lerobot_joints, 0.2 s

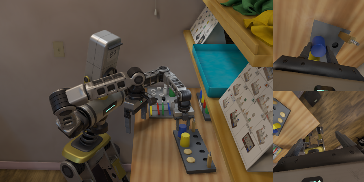R joints 153 33 -119 91 -40 101 -131, 367 -167 1230, 0 0 -100, 0 -100 0, 110. L joints 90 75 -91 118 -91 88 -8, 374 322 926, 1 0 -100, 78 63 0, 47. Torso joints 388. Base. Camera 936 -1092 1932, -47 76 -46, 85 52 -1
{"right_j1.pos": 153.4, "right_j2.pos": 33.2, "right_j3.pos": -119.1, "right_j4.pos": 91.4, "right_j5.pos": -39.9, "right_j6.pos": 101.0, "right_j7.pos": -130.8, "right_grip.pos": 100, "left_j1.pos": 90.0, "left_j2.pos": 74.7, "left_j3.pos": -91.4, "left_j4.pos": 117.5, "left_j5.pos": -90.8, "left_j6.pos": 88.3, "left_j7.pos": -8.3, "left_grip.pos": 43, "t1.pos": 388.4, "forward.pos": 0.0, "left.pos": 0.0, "turn_left.pos": 0.0}

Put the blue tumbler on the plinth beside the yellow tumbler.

{"right_j1.pos": 153.4, "right_j2.pos": 33.2, "right_j3.pos": -119.1, "right_j4.pos": 91.4, "right_j5.pos": -39.9, "right_j6.pos": 101.0, "right_j7.pos": -130.8, "right_grip.pos": 100, "left_j1.pos": 88.8, "left_j2.pos": 74.7, "left_j3.pos": -91.9, "left_j4.pos": 117.5, "left_j5.pos": -91.8, "left_j6.pos": 87.1, "left_j7.pos": -8.3, "left_grip.pos": 42, "t1.pos": 388.4, "forward.pos": 0.0, "left.pos": 0.0, "turn_left.pos": 0.0}
